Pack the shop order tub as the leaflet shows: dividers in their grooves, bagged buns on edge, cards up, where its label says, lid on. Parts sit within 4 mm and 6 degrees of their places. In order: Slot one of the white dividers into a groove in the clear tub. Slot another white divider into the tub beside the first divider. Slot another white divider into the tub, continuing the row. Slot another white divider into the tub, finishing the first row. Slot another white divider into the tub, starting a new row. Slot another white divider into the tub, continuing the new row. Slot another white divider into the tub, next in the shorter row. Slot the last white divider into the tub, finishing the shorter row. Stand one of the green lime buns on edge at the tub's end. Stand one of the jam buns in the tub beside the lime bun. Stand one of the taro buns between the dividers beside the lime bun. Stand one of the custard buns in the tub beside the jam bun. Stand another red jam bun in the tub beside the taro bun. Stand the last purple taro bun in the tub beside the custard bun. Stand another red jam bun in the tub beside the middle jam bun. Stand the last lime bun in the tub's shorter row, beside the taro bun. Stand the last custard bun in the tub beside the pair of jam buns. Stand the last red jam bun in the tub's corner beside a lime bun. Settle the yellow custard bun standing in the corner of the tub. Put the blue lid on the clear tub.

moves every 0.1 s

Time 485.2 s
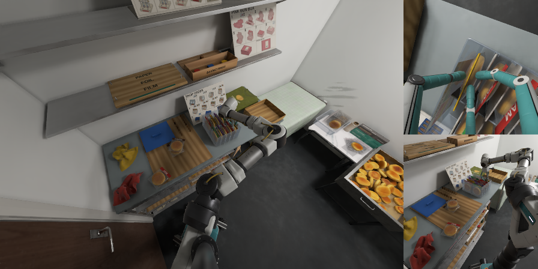C556 R568730426528595514412531465019t500484700i514508700m486508700e584634334 E432556

R499497499
R499494499
R498489498
R497485498
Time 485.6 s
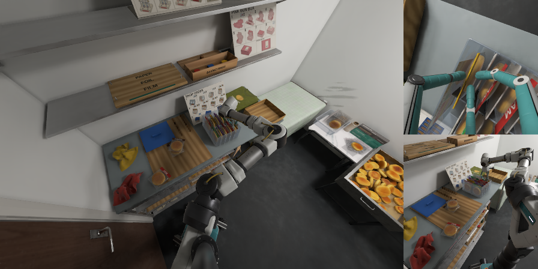C556 R567728426528595514412531465019t500484700i514508700m486508700e584633334 E432556

R496482497
R496481497
R497486498
hold
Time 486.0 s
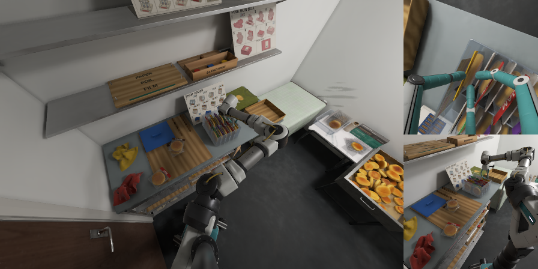C556 R567723426528595514412531465019t500484700i514508700m486508700e584632333 E432556

hold
R500498499
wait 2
R499498499
R499499500
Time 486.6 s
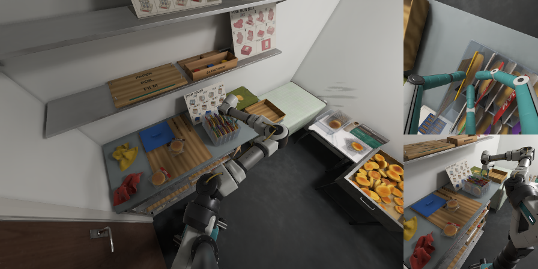C556 R567722426528595514412531465019t500484700i514508700m486508700e584632333 E432556

R499501503499497500500
R498504505498494499500e495509510
R499509507498492499500
R499513507498493499500
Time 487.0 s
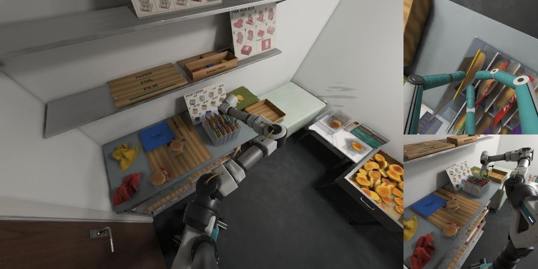C556 R567724428528595514415531458019t500484700i514508700m486508700e584633334 E432556

R501517505499495499500
R501518502
R501513501
hold
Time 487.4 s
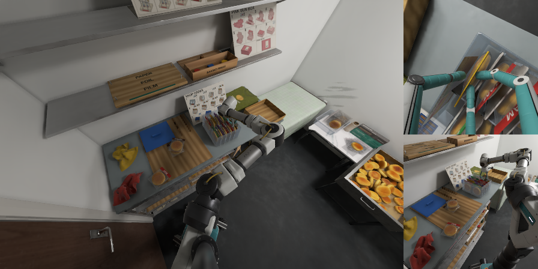C556 R567730429528595513416531455020t500484700i514508700m486508700e583634336 E432556

hold
hold
hold
Rt500502500i497498500m502499500
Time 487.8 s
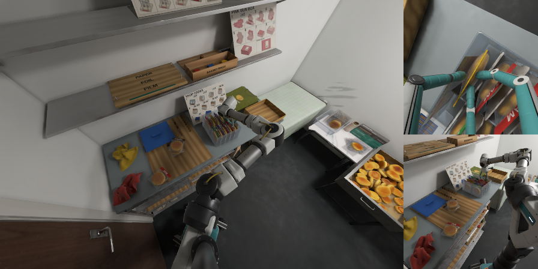C556 R567730429528595514416531455019t500484700i514508700m486508700e582634337 E432556

Rt500505500i495497500m505498500
Rt500505500
Rt500505500i496498500m504497500
Rt500503499i495497498m504497499
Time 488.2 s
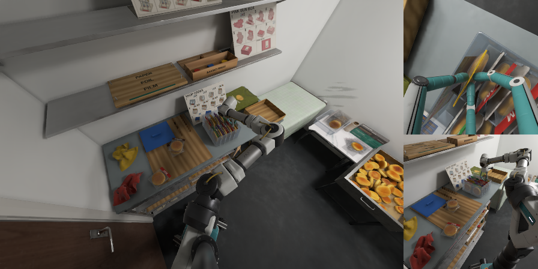C556 R567730429528595514416531455007t500490700i509505700m491505700e582634337 E432556

Rt500503499i495497498
Rt500503499m503498499
hold
hold
